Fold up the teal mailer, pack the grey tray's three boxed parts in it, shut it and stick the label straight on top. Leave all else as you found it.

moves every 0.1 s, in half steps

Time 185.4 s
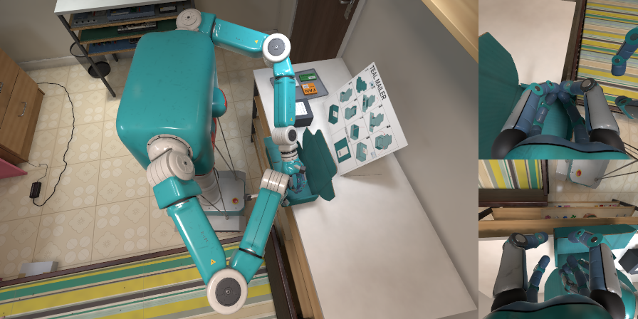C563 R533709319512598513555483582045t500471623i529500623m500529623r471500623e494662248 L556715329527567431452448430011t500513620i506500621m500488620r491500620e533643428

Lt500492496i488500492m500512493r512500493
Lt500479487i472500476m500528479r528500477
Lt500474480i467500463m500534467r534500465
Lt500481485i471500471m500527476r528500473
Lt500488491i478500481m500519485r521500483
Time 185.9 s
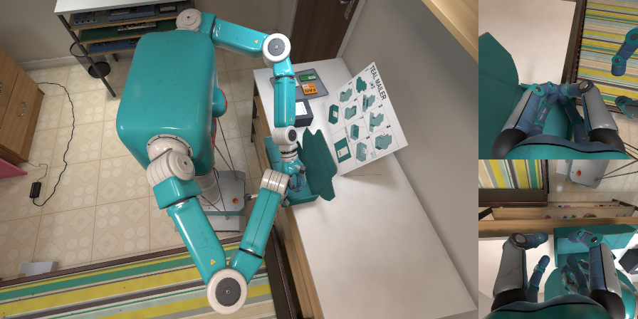C563 R533709319512598513555483582045t500471623i529500623m500529623r471500623e494662248 L556715329527567431452448430000t500507618i503500619m500493617r495500618e533643428

Lt500494495i485500489m500511492r513500490
Lt500500499i494500496m500503498r504500497
Lt500506502i503500502m500494503r495500502
hold
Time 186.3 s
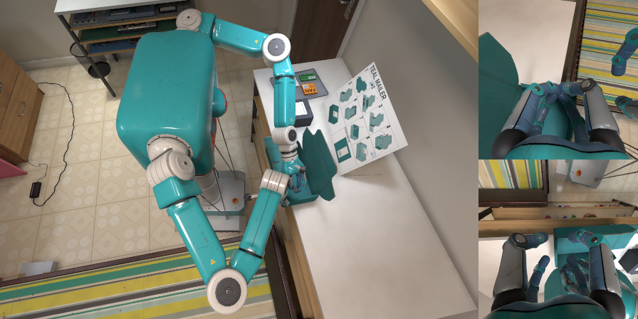C563 R533709319512598513555483582045t500471623i529500623m500529623r471500623e494662248 L556715329527567431452448430009t500511619i505500621m500489619r492500619e533643428

hold
Lt500491496i488500492m500512493r512500493
Lt500479487i472500476m500528479r528500478
Lt500474480i467500463m500534467r534500466
